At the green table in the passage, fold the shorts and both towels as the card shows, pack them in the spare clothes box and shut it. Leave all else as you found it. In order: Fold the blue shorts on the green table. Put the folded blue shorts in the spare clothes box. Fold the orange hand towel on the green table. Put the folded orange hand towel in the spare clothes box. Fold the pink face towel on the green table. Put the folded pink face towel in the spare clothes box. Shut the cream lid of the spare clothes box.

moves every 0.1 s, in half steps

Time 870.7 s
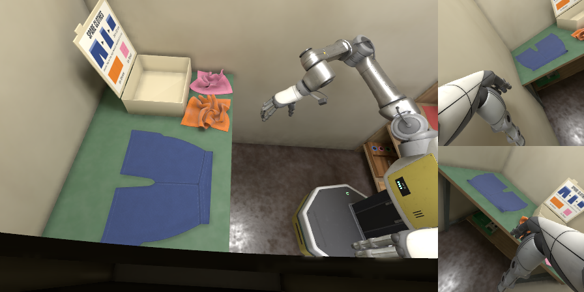C560 R569683393500600500401500488104t509490633i525612635m507613635r489613631e655646456 L597631261500600500599500512104t509510633i525388635m506387635r489387631e665598186

R502498499 L503498497
R503498495498500501500
R503502484493502498500 L502498499
R503510468482502495500
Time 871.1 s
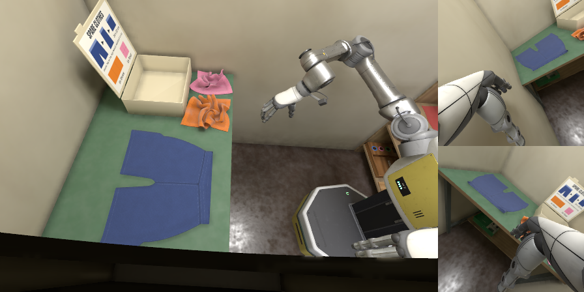C560 R569684391501600496401501489104t509490633i525612635m507613635r489613631e655646456 L597631261500600500599500512104t509510633i525388635m506387635r489387631e665598186

R504518444469504493500
R506522425457508488500
R509522407444512482500
R512518391432518475500e470554492
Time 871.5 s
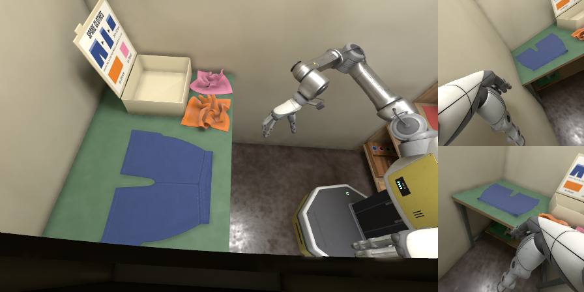C560 R570688372511591460401509494104t509490633i525612635m507613635r489613631e650654456 L597631261500600500599500512104t509510633i525388635m506387635r489387631e665598186

R514510383420522466500e472562492
R516498382410528455500e474580489
R509484388402534442500e474592485
R500474399394538430500e479600481
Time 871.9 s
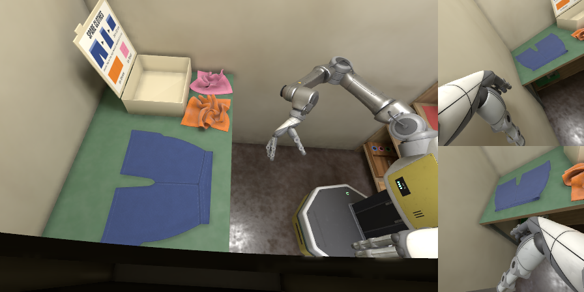C560 R573685345520538410410544498104t509490633i525612635m507613635r489613631e645670453 L597631261500600500599500512104t509510633i525388635m506387635r489387631e665598186

R486468421390542417500
R469470447387544401500
R450482476383546388500
R432500498379548381500
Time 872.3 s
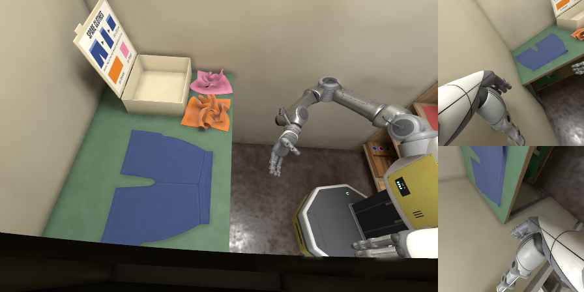C560 R562676336482453414459584463104t509490633i525612635m507613635r489613631e643694448 L597631261500600500599500512104t509510633i525388635m506387635r489387631e665598186

R423524514376548379500
R422560526375548376500
R434582531382546384500
R453582529397544404500
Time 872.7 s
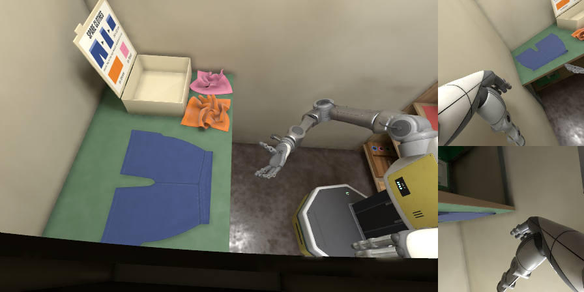C560 R543689344414453482497540408104t509490633i525612635m507613635r489613631e647720435 L597631261500600500599500512104t509510633i525388635m506387635r489387631e665598186

R472582523407544416500e521594420
R491592518412544420500e521582418
R511604507417542421500e522574418
R528612495421540422500e524568417
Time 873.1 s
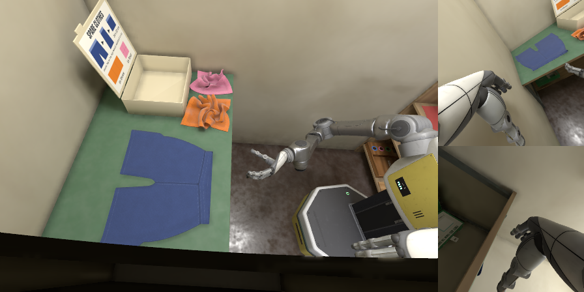C560 R542713349404514525473485405104t509490633i525612635m507613635r489613631e653738418 L597631261500600500599500512104t509510633i525388635m506387635r489387631e665598186

R543614484428538424500e524560417
R557608476436536428500e526550421
R567598467443534432500e524542423
R574586462451530436500e523536426
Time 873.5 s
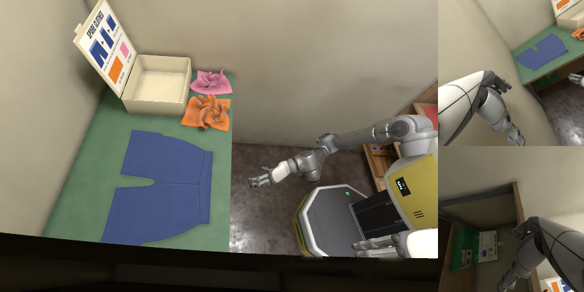C560 R556739343435571526437468429104t509490633i525612635m507613635r489613631e659750401 L597631260500600500599500512104t509510633i525388635m506387635r489387631e665598186

R574570462459526442500e521530433
R572556461465524448500e517524440
R566546465472520456500e516518449
R559534469478516463500e512514457
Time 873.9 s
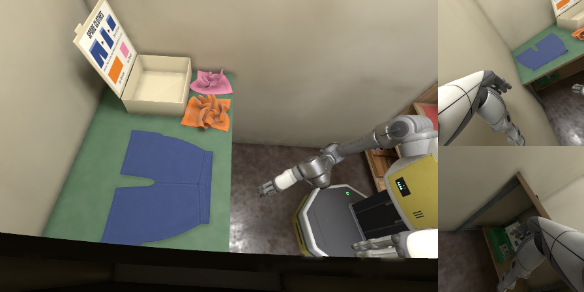C560 R572752335469594513417480448104t509490633i525612635m507613635r489613631e664756388 L597631260500600500599500512104t509510633i525388635m506387635r489387631e665598186

R549522476484512469500e508508464
R536514482488510476500e504504474
R524508488493506485500
R511504495
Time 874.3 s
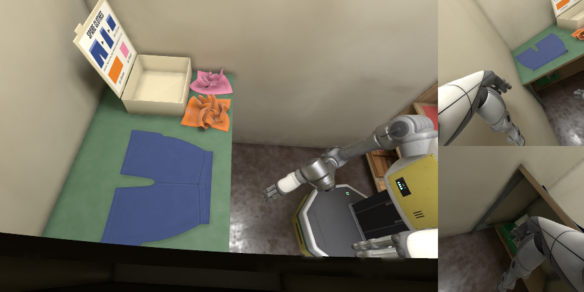C560 R580755331484598507412489454104t509490633i525612635m507613635r489613631e666757383 L597631260500600500599500512104t509510633i525388635m506387635r489387631e665598186

R504500499499500498500
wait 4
R501498502
R503496501
R503496501
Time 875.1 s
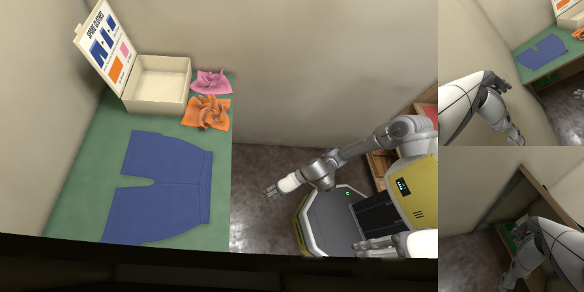C560 R580755331484599507412489454104t509490633i525612635m507613635r489613631e666757382 L597631260500600500599500512104t509510633i525388635m506387635r489387631e665598186

hold
hold
B499497504
B496487514
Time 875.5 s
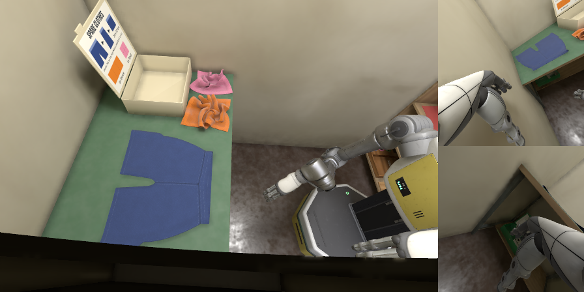C560 R580755330484599507412489453104t509490633i525612635m507613635r489613631e666757382 L598631260500600500599500513104t509510633i525388635m506387635r489387631e665598186

B492474528
B488461541
B485451552
B484445559
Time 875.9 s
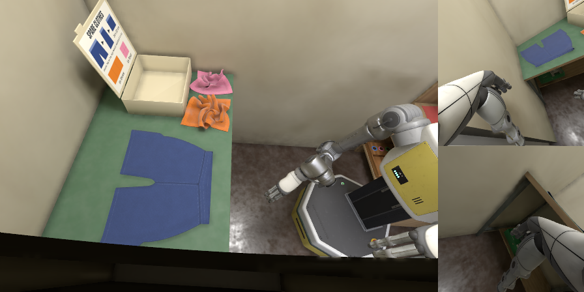C560 R581755331484599504419489442104t509490633i525612635m507613635r489613631e661757393 L609631264500600500596500526104t509510633i525388635m506387635r489387631e682597197

B484443561
B484445559
B486451554
B488460544
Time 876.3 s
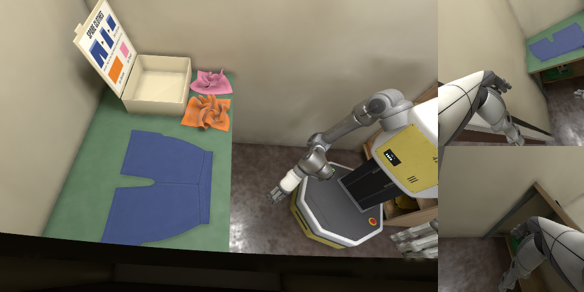C560 R583755332483599501430489429104t509490633i525612635m507613635r489613631e650757406 L621630270500600500590500543104t509510633i525388635m506387635r489387631e706598217

B491471532
B495484517
hold
hold
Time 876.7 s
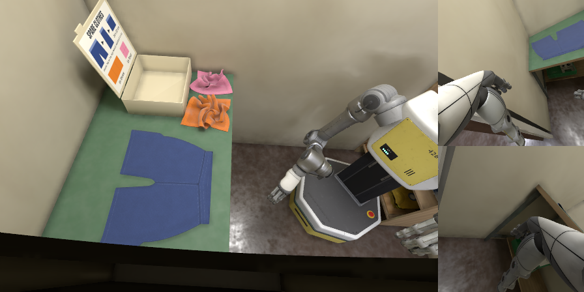C560 R583755332483599501434489426104t509490633i525612635m507613635r489613631e646757410 L624631272500600500588500547104t509510633i525388635m506387635r489387631e714598226

R502498499
hold
hold
hold
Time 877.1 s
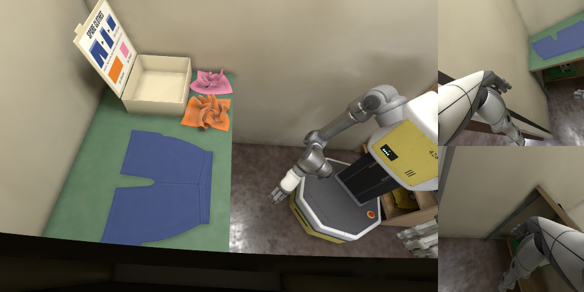C560 R583755332483599501434489426104t509490633i525612635m507613635r489613631e646757410 L624631272500600500589500547104t509510633i525388635m506387635r489387631e714598225

hold
hold
R501496502 L503496501
R501490502e499492498 L503490503e498494501
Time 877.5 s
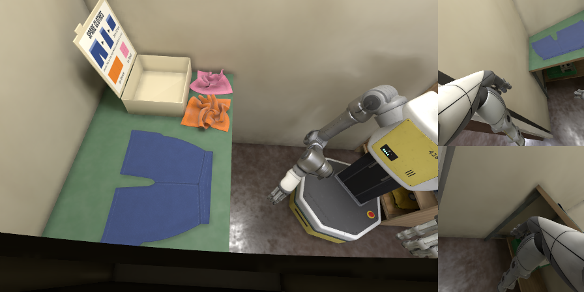C560 R583755332483599501434489426104t509490633i525612635m507613635r489613631e646757410 L624630271500600500589500547104t509510633i525388635m506387635r489387631e714598225

R501484502e500484500 L501482504e497484499
R502476499e500476500 L501476502e497476499
R503470501e500468500 L501470502e497470499
R501462502e500462500 L503462501e497464499
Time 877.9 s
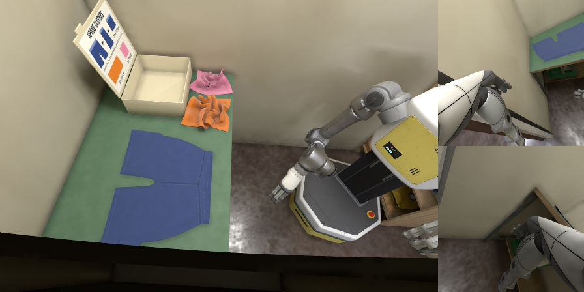C560 R583749332483599501434489426104t509490633i525612635m507613635r489613631e646752410 L624625271500600500589500547104t509510633i525388635m506387635r489387631e714593225

R501454502e497458499 L503454501e498460501
R500448500e492458496 L503448501e496458501
R500448500e492458496 L501448504e496458501
R501454502e497458497 L501456504e496460501
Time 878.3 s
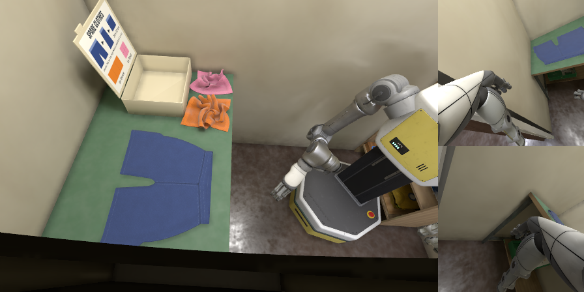C560 R583739331483599501434489426104t509490633i525612635m507613635r489613631e645743409 L624615272500600500589500547104t509510633i525388635m506387635r489387631e714583226

R503458501e500460500 L503460501e498460501
R503460501e500460500 L503460501e498460501
R501458502e497460499 L503458501e498460501
R500460500e497460499 L501460502e497462499
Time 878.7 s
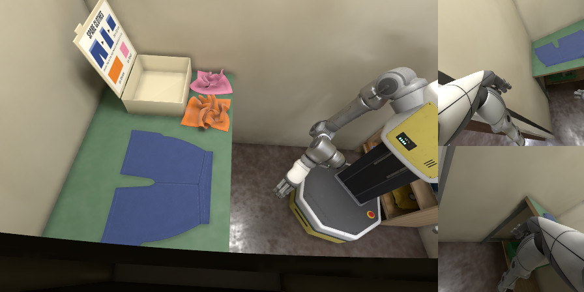C560 R583730332483599501434489426104t509490633i525612635m507613635r489613631e645734409 L624606271500600500589500547104t509510633i525388635m506387635r489387631e714574226

R500458500e497460499 L501458502e496462499
R501458502e500460500 L501458504e496462499
R503460501e500460500 L503460503e497460499
R503458501e499460498 L503458501e498460501
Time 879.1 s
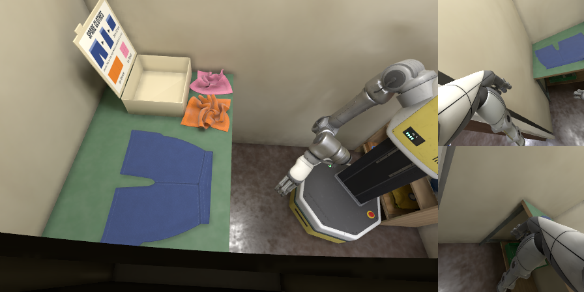C560 R583721331483599501434489426104t509490633i525612635m507613635r489613631e645725409 L624596272500600500589500547104t509510633i525388635m506387635r489387631e714566226

R501458502e497460499 L503458501e497460499
R501460502e498460501 L501460502e497462499
R501460502e500460500 L501460502e497462499
R501460502e500460500 L503460503e497462499
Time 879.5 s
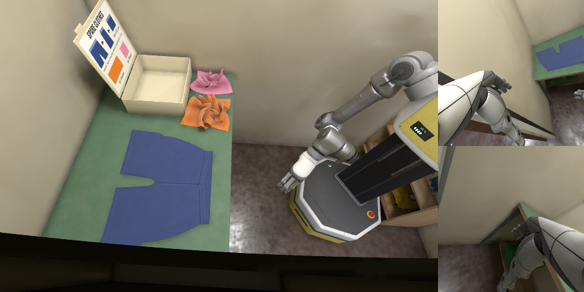C560 R583712332483599501434489426104t509490633i525612635m507613635r489613631e645717409 L624588271500600500589500547104t509510633i525388635m506387635r489387631e714557226

R503458501e497458499 L503458503e497460499
R503458501e497458499 L503458501e497460499
R501456502e497458499 L501456502e498460501
R501458502e499460498 L501458502e497460499
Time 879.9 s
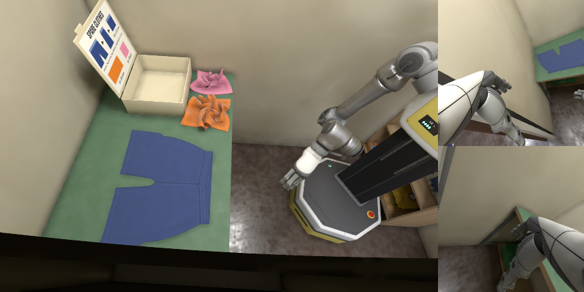C560 R583703332483599501434489426104t509490633i525612635m507613635r489613631e645708409 L624578271500600500589500547104t509510633i525388635m506387635r489387631e714548226

R500458500e499458498 L501458504e496460499
R500458500e500458500 L503458503e497460499
R503456501e497458499 L503456503e498458501
R503458501e498460501 L503456501e498460501
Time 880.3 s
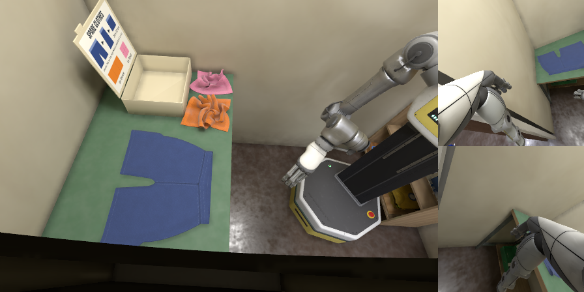C560 R583694331483599501434489426104t509490633i525612635m507613635r489613631e645699409 L624569271500600500589500547104t509510633i525388635m506387635r489387631e714539226

R501460502e498460501 L503458501e497462499
R501460502e500460500 L501460502e497462499
R501458502e499460498 L501460504e496460499
R503458501e499458498 L501458504e496460499
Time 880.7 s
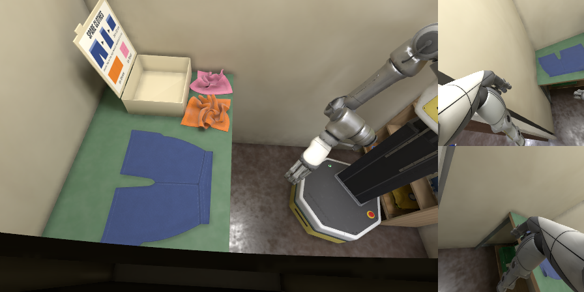C560 R583685331483599501434489426104t509490633i525612635m507613635r489613631e645690409 L624561271500600500589500547104t509510633i525388635m506387635r489387631e714530226

R503458501e498458501 L503458503e497460499
R501460502e501458502 L503460501e497460499
R501466502e503458503 L503466501e497462497
R501474502e503466503 L503474503e497470499
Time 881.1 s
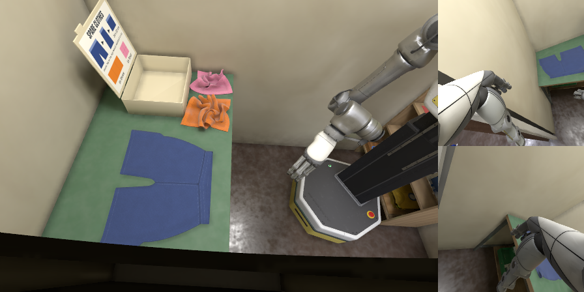C560 R583677331483599501434489426104t509490633i525612635m507613635r489613631e646680410 L624553271500600500589500547104t509510633i525388635m506387635r489387631e714521225

R503484501e501480502 L501482504e497482499
R503490501e499492498 L501490502e498492501
L501494502
hold
hold
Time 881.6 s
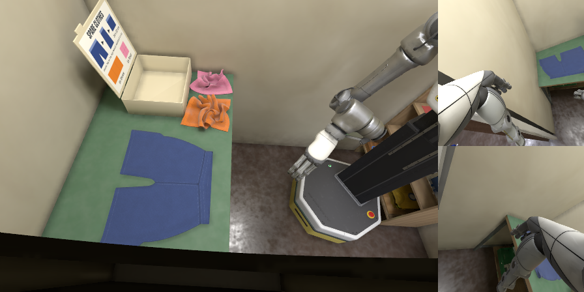C560 R583676331483599501434489426104t509490633i525612635m507613635r489613631e646678410 L624552271500600500589500547104t509510633i525388635m506387635r489387631e714518225

hold
L501500504
L497506503497502499500
L492516502496504495500
L489526504496506493500e469514495
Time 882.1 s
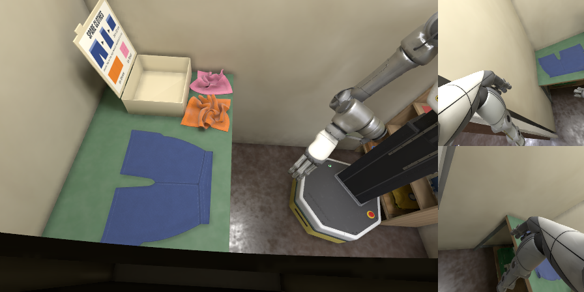C560 R583676331483599501434489426104t509490633i525612635m507613635r489613631e646678410 L623554271503600499589498545104t509510633i525388635m506387635r489387631e712519225

L482536503495508489500e460520494
L480546502492510488500e452522494
L476556505491512486500e446528494
L475564508493514485500e439536494
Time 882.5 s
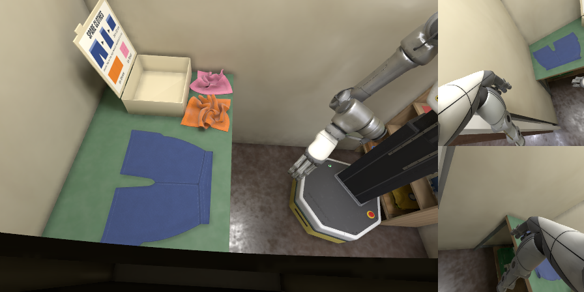C560 R583676331483599501434489426104t509490633i525612635m507613635r489613631e646678410 L619564272511599493592492539104t509510633i525388635m506387635r489387631e702523224

L474574510493516483500e435544493
R501498502 L474584512492520482500e429554493
L476596516492522480500e424568492
L479604519493524479500e422580493
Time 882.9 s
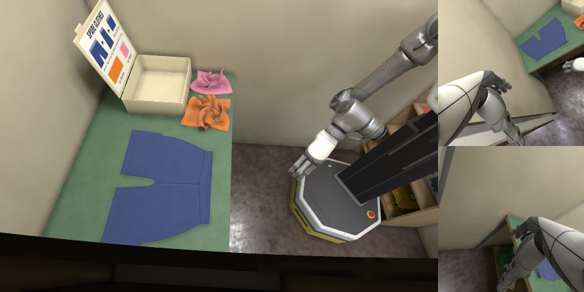C560 R583676331483599501434489426104t509490633i525612635m507613635r489613631e646678410 L613585274525595484595479524104t509510633i525388635m506387635r489387631e688535223

L482610524498526480500e425592494
L485614532500528481500e429606495
L489614537504530486500e437618499
L490612541507530489500e451628497
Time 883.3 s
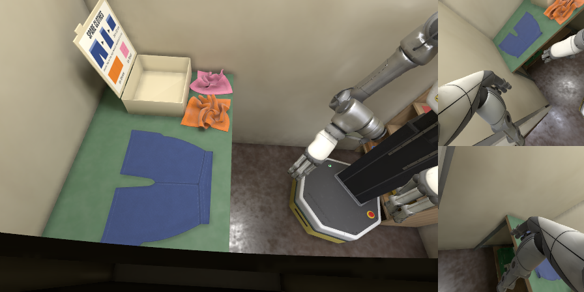C560 R583676331483599501434489426104t509490633i525612635m507613635r489613631e646678410 L609610281533592478594466503104t509510633i525388635m506387635r489387631e672557221

R503498501 L493612544510530493500e459638502
L499612551514530498500e472648505
L502606554518530503500e490652507
L500594554521528508500e505656511
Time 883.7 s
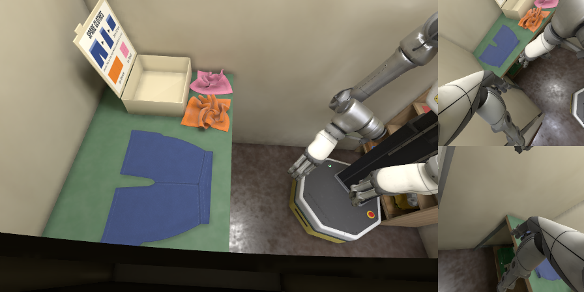C560 R583676331483599501434489426104t509490633i525612635m507613635r489613631e646678410 L608634292530594481591466477104t509510633i525388635m506387635r489387631e666588222

L502584554525522513500e519654519
L506580553526518515500e533658525
L507572548524516518500e544654534
L509564543525510519500e557648541
